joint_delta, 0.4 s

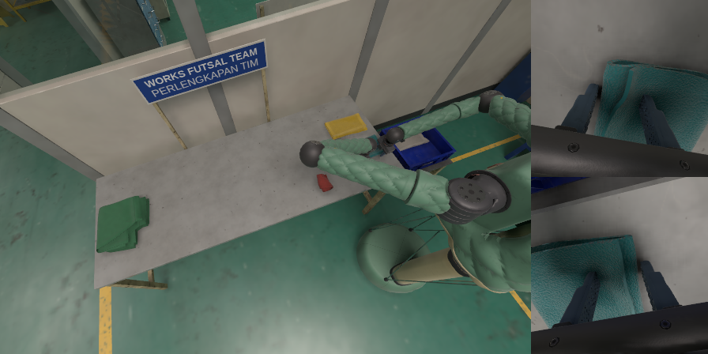R joints 64 28 -99 111 51 -79 -2, 604 21 817, 15 0 -99, -99 -2 -15, 50. L joints 85 44 -125 119 55 -58 -1, 599 190 817, 15 0 -99, 99 2 15, 50. Torso joints 810. Base. Camera 0 905 2160, 46 -7 -88, -33 -94 -9

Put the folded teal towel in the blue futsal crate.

R499501496502475504508477 L496502501502471499514477 B500500500
